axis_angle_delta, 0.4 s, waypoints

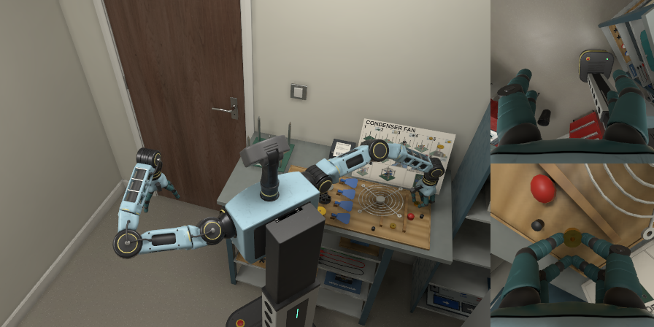R -80 -758 47, 0 0 -100, 99 -13 0, 19, tips 19 -17 130, 19 18 131, -19 5 127, -19 -6 127. L 339 321 314, 0 0 -100, 0 -100 0, 112, tips 19 66 131, 19 -66 131, -19 -66 131, -19 66 131. Base. Camera -730 516 1457, 64 -35 -69, -51 -86 -4

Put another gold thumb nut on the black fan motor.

right position: 0.0 0.0 2.3; rotation: 0.98 -0.12 0.16 0.5; gripper: 0.4; thumb: -0.1 1.4 -0.5; index: 0.0 -2.2 -0.9; middle: 0.0 -0.8 -0.4; ring: 0.0 0.8 -0.4
left position: 0.0 0.0 0.0; rotation: -0.86 -0.38 -0.33 0.1; ring: 0.0 0.0 0.0
base: 0.0 0.0 0.0
